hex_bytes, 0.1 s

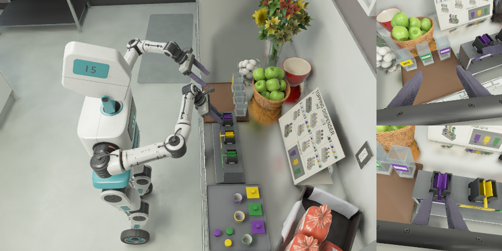R 118 1220 985, 58 82 0, 1 0 -100, 30. L 52 1140 1202, 70 70 -14, -20 0 -98, 85. Base. Camera 2283, -3 79 61, 100 4 0

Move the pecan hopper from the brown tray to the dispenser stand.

800800800800800800C3E80080080080080080056C800800800
